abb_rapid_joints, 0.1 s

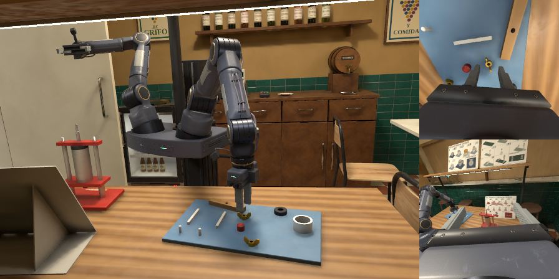R joints -2 -32 -43 103 50 87 89, 271 -354 559, 70 71 -7, 71 -71 -3, 110. L joints 41 43 -9 78 -11 45 52, 401 573 63, 0 0 -100, -100 -3 0, 42. Torso joints 572. Base. Camera 1171 990 491, -80 -55 -25, -55 83 -5
T_ROB_R: MoveAbsJ [-1.8,-32.0,-43.1,103.4,49.5,86.7,89.0], vmax, fine, tool0;
T_ROB_R: g_MoveTo 110.0;
T_ROB_L: MoveAbsJ [41.4,42.6,-8.6,78.0,-11.0,45.5,51.7], vmax, fine, tool0;
T_ROB_L: g_MoveTo 41.6;
Set_torso [572.3];
Set_base [0.0,0.0,0.0];

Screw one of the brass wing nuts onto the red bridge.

T_ROB_L: MoveAbsJ [41.7,44.0,-8.6,77.6,-10.9,44.5,51.6], vmax, fine, tool0;
